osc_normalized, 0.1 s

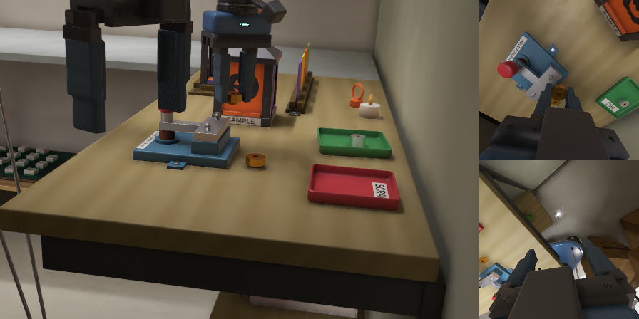R 569 -80 158, 0 0 -100, 0 -100 0, 94. L 420 297 93, -1 0 -100, 53 85 -1, 29. Camera 933 -463 280, -52 80 -31, 83 56 5

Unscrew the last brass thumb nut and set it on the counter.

[0.000, 0.000, 0.000, 0.000, 0.000, 0.000, -1.00, 0.075, 0.037, -0.013, 0.000, 0.004, -0.286, 0.58]
